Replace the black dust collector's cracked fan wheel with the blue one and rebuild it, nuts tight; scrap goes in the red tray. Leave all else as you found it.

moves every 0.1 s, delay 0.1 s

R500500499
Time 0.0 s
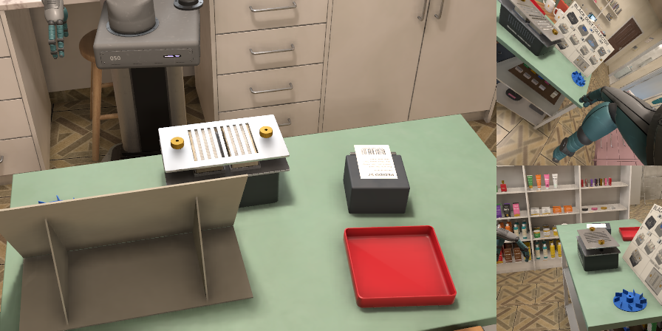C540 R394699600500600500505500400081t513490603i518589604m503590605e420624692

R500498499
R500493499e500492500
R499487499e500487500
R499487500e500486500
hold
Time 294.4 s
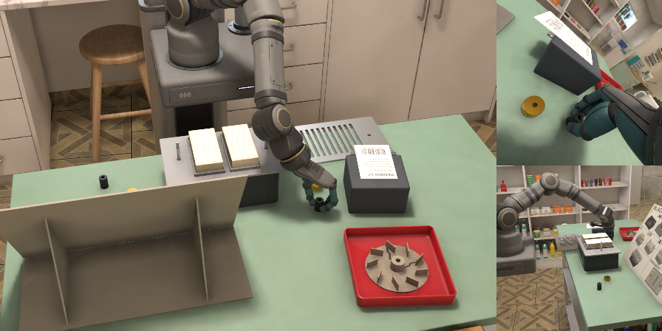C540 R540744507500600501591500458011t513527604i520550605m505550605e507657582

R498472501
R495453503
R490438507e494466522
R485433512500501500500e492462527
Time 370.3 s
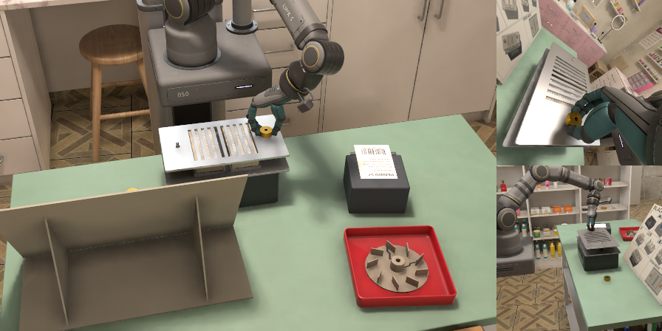C540 R512714532500600500406500535019t509523604i521555605m505555605e504644592

hold
R499499500500493500500t507524492i497490497m500489496
R499497500500486500500t502508498i499497499m500496499
R499494500500485500500t500499500i500501500m500501500
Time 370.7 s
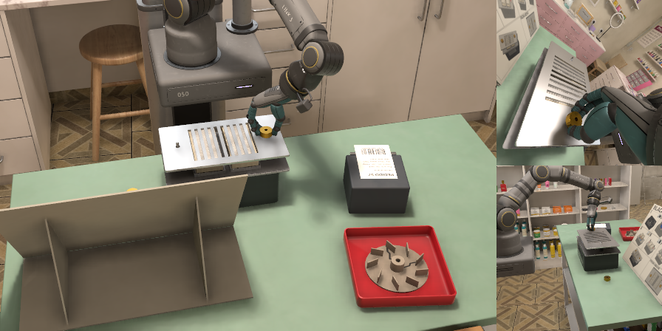C540 R512714532500600500406500535020t509523604i521555605m505555605e504644592

R499490500t499499500i501501500
R499484500t499499500i500501500m500502500
R497477500t500499500i500502500m500502500
R486468497t500494500i500506500m500506500
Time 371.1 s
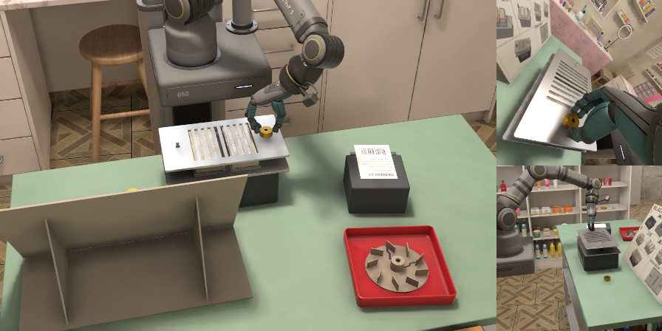C540 R512711532500600500403500523024t509520604i521556605m505557605e503641595

R472460495t502490500i500512500m500511500
R454463491t502485500i499516500m500516500
R442473489501499500500t503488500m500512500
R436486487501490500500i499507500
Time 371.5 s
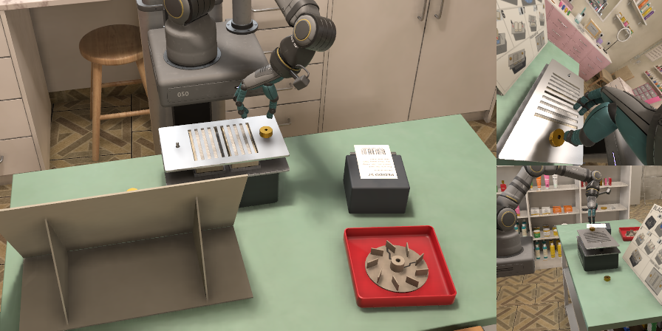C540 R505700530500600499403500522043t511512604i521567605m505567605e499637597

R436496487500478500500
R440502488500461500500
R445507490500448500500
R448510490500439500500
